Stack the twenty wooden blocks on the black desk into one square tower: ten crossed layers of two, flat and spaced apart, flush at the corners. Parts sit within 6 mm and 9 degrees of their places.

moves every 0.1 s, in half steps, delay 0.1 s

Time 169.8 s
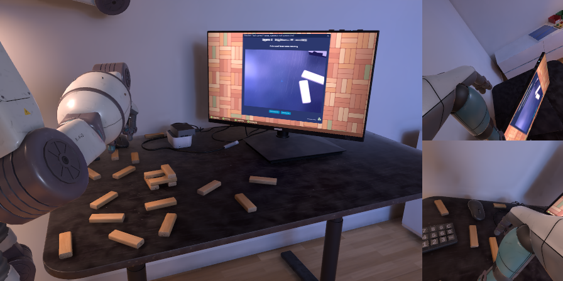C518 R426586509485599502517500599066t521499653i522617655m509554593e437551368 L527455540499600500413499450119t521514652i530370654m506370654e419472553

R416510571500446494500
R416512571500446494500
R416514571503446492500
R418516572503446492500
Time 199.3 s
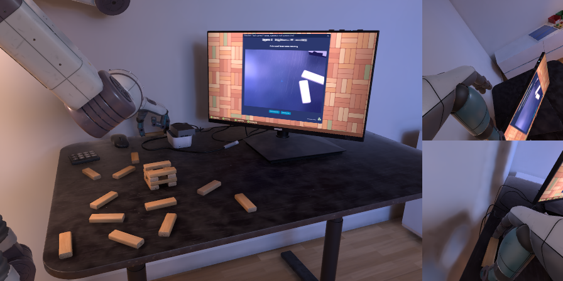C518 R444595573489594531594500533047t521512653i522603655m509556579e443539430 L527455540500600499413499450119t521514652i530370654m506370654e419472553

R511428436498468499500e580476427
R516428421497458501500e592466406
R523436408499450502500e595456392
R527450403499446504500e593448387
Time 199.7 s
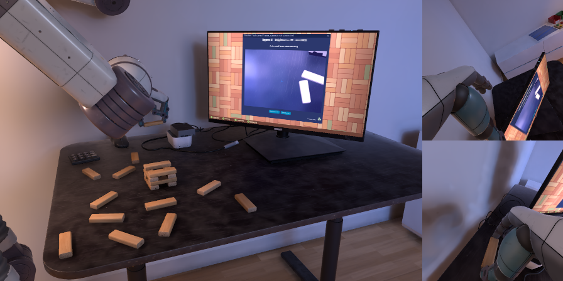C518 R447580559484595527584499555047t521512653i522603655m509556579e460532412 L527455540500600500413499450119t521514652i530370654m506370654e419472553

R531468398499446504500e587440385
R535480398499446504500e581430389
R538490397499446504500e574422393
R539496395498446506500
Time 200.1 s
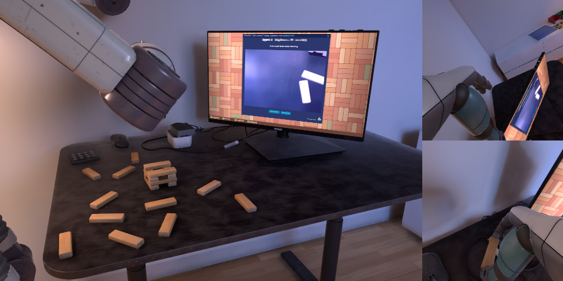C518 R453574538475595518557499582047t521512653i522603655m509556579e477519388 L527455540500600500413499450119t521514652i530370654m506370654e419472553

R539504393498446506500
R539508393498446506500t501511499i500490499
R538512392499448504500
R536512392499450504500
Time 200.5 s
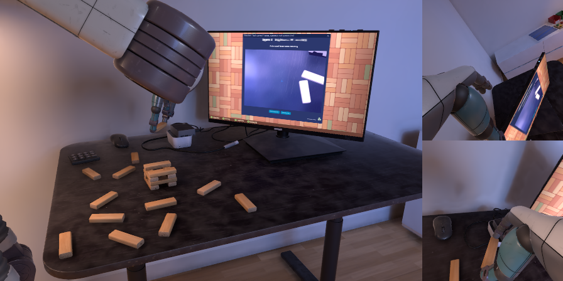C518 R461575515470595506521500598047t521513653i521603655m509556579e486503370 L527455540500600500413499450119t521514652i530370654m506370654e419472553

R532512390498452506500
R532510390500452506500
R527514391498452506500
R522516395499456504500e494486453
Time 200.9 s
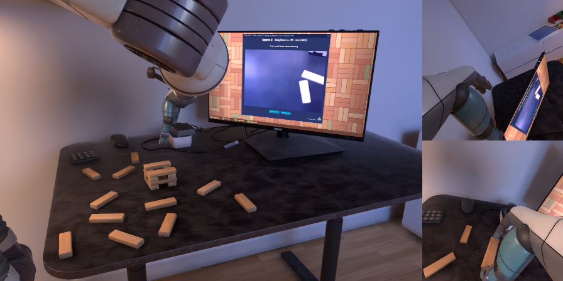C518 R468578492469595496486500599047t521513653i521603654m509556579e487496357 L527455540500600499413499450119t521514652i530370654m506370654e419472553

R516520410499464504500
R512522434499472504500
R506524462497484503500
R504520482497492501500
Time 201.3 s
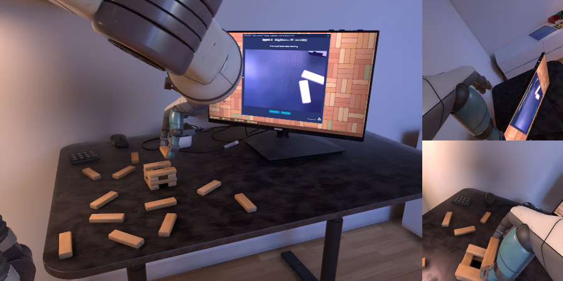C518 R471582474470595489463500593047t521513653i521603654m509556579e485496351 L527455539499600500413499450119t521514652i530370654m506370654e419472553

R502512494
hold
hold
hold
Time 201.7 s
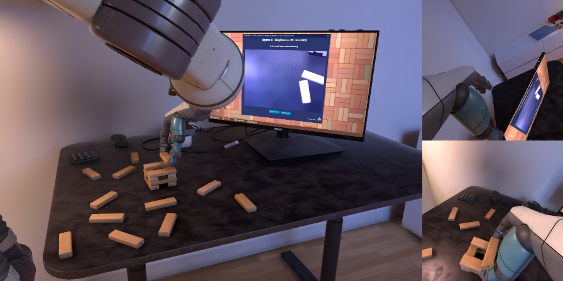C518 R471584473470595487462500592047t521513653i521603654m509556579e485496351 L527455540499600500413499450119t521514652i530370654m506370654e419472553

R500504500
R500508500
R501510503
R501510503
R500510500
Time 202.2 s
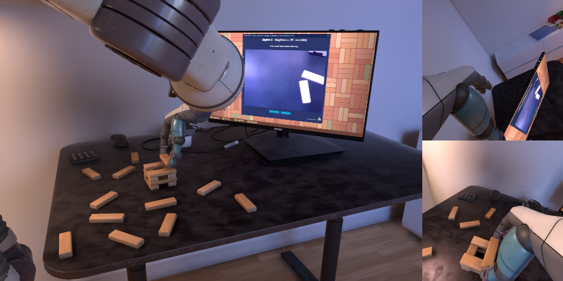C518 R471586473470595487462501592047t521513653i521603654m509556579e485497352 L527455540499600500413499450119t521514652i530370654m506370654e419472553

R500510500
R500508500
R500506500
R500506500
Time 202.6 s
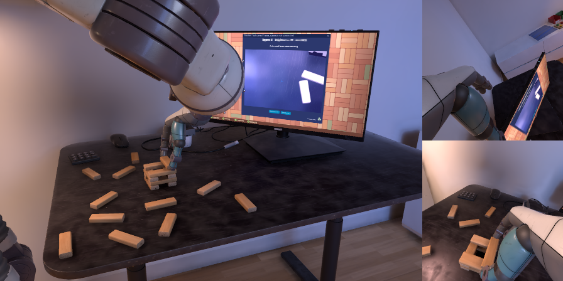C518 R471587473470594487462501592047t521513653i521603654m509556579e485498352 L527455540499600500413499450119t521514652i530370654m506370654e419472553

R500506500
R500500500
hold
hold
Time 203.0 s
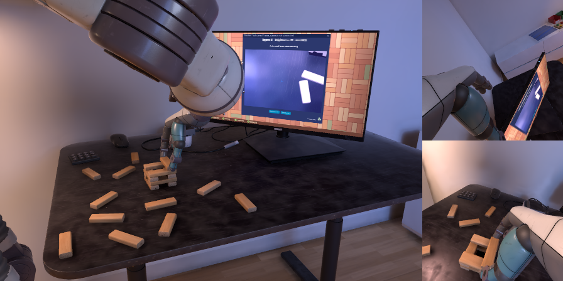C518 R471588473470595487462500592047t521512653i521603654m509556579e485498352 L527455540499600500413499450119t521514652i530370654m506370654e419472553

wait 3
R501502498t500509500
R501504498t500504500i501496500
Rt500499500i500501500
R500504500
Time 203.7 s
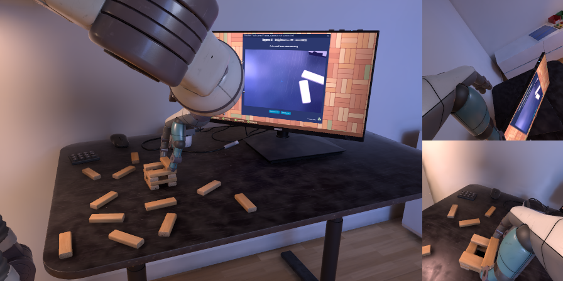C518 R471588473470595487462500592048t521512653i521604654m509556579e485498352 L527455540499600500413499450119t521514652i530370654m506370654e419472553

R500502500t500499500
R500498500t500499500i500501500
R502494501t500498500i500502500
R500490500t500495500i500506500m500499502
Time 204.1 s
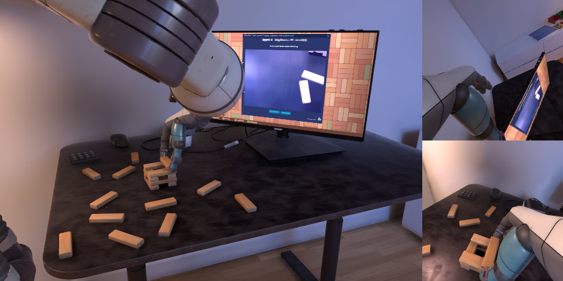C518 R471588473470595487462501592050t521510653i521605654m509556579e485498352 L527455540499600500413499450119t521514652i530370654m506370654e419472553

R500482500t500492500i500508500m500499507
R496472500t500491500i500510500m500498509 L500500500
R475470506501496496500t500493500m500499509
R445474510503490492500m500500507
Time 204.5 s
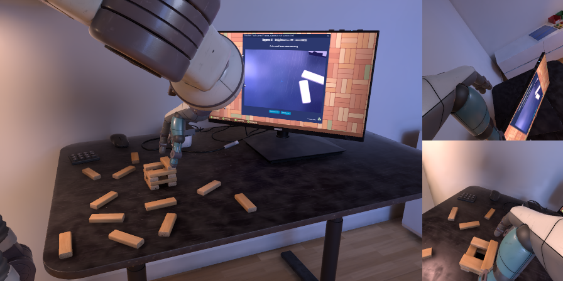C518 R469583474471595487461501592064t521501653i521616654m509554588e485496351 L527455540499600500413499450119t521514652i530370654m506370654e419472553

R410488514507484488500
R386500520510480484500e501508513
R371512521511478483500m500500501e499516525
R368518522511478483500e496528535
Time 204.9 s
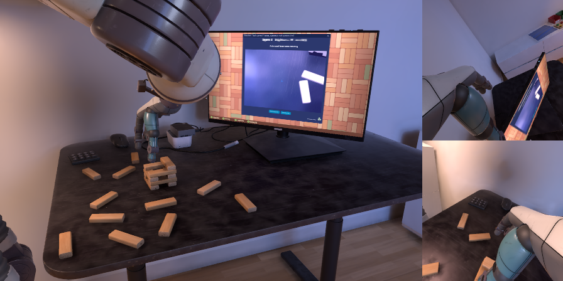C518 R444583478486598490447501585066t521499653i521617654m509554592e485498354 L527455540499600500413499450119t521514652i530370654m506370654e419472553

R371526521512478485500e490540539
R373536519512478485500
R385540517512480485500
R403540515510482489500
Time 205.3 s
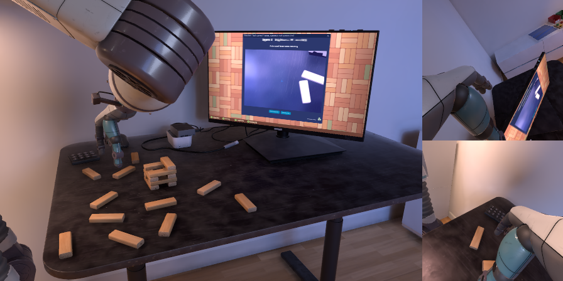C518 R421589482497600496436501577066t521499653i521617654m509554592e482508363 L527455540499600500413499450119t521514652i530370654m506370654e419472553

R435536510509488493500
R466530505
R487518500503498499500
hold
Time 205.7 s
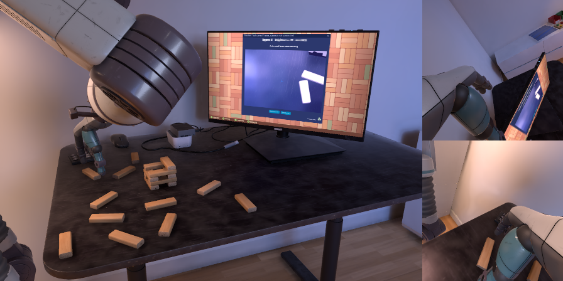C518 R412596484500600500432500573066t521499653i521617654m509554592e479514366 L527455540499600500413499450119t521514652i530370654m506370654e419472553

R502500501
hold
hold
hold
R497508501t500504500i500496500
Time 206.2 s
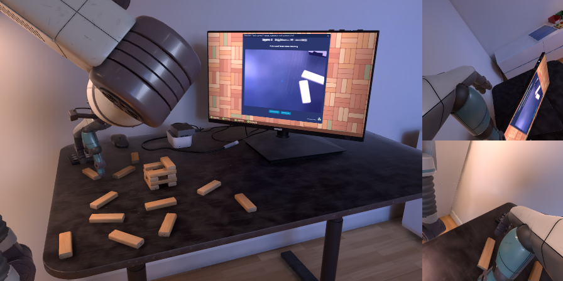C518 R412596484500600500431500573066t521499653i521617654m509554592e479514366 L527455540499600500413499450119t521514652i530370654m506370654e419472553

R495516502t500506500i500494500
R495520502i500494500
R497516501t500505500i500494500
R500512500t500505500i500494500
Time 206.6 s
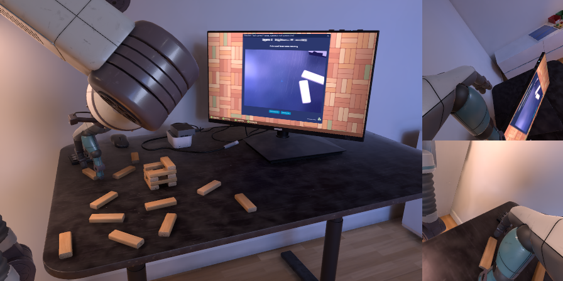C518 R411599484500600500431500573057t521505653i521610654m509554592e478516367 L527455540499600500413499450119t521514652i530370654m506370654e419472553

R500508500t500505500i500494500
Rt500505500i500494500
Rt500505500i501494500
R501500498t500505500i501494500
